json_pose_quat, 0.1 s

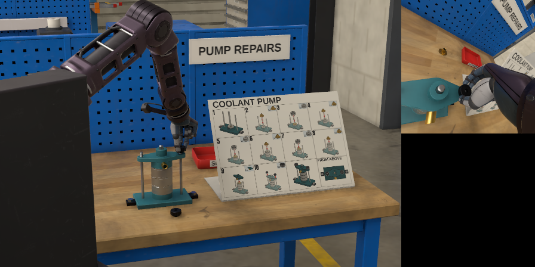R 189 -659 159, 1 0 -100, 44 -90 0, 22, tips 12 21 104, 20 56 105, 5 56 105, -9 36 47, -18 35 43. Base. Camera -1010 488 712, 67 -68 -30, -72 -70 0
{"arm": {"position": [0.189, -0.659, 0.159], "rotation": [0.001, -0.974, -0.227, -0.003], "gripper": 0.022, "thumb": [0.012, 0.021, 0.104], "index": [0.020, 0.056, 0.105], "middle": [0.005, 0.056, 0.105], "ring": [-0.009, 0.036, 0.047], "little": [-0.018, 0.035, 0.043]}, "base": [0.000, 0.000, 0.000]}

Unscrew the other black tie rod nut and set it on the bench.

{"arm": {"position": [0.188, -0.660, 0.159], "rotation": [-0.003, -0.886, -0.464, 0.000], "gripper": 0.008, "thumb": [0.013, 0.041, 0.097], "index": [0.019, 0.047, 0.102], "middle": [0.005, 0.047, 0.101]}}
